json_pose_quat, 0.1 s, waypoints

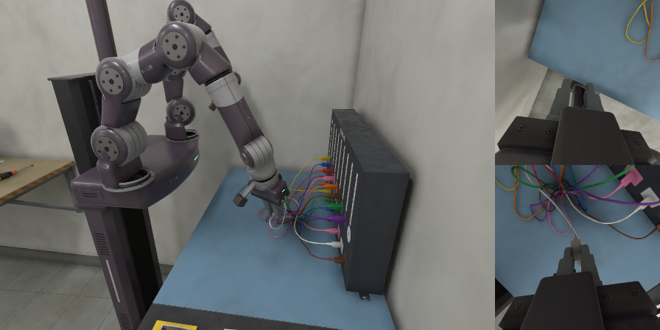R 450 -118 133, 19 32 -93, 85 -52 0, 15. L 255 292 229, 6 2 -100, 30 -95 0, 26. Base. Camera 497 -775 562, -17 90 -40, 98 17 -3
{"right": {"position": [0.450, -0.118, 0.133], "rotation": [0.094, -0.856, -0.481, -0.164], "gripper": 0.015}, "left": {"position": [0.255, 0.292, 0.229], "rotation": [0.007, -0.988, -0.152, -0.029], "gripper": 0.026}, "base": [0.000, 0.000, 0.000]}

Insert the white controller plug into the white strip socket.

{"right": {"position": [0.487, -0.152, 0.143], "rotation": [0.066, -0.919, -0.346, -0.175], "gripper": 0.000}, "left": {"rotation": [0.006, -0.989, -0.145, -0.031]}, "base": [0.000, -0.001, 0.000]}
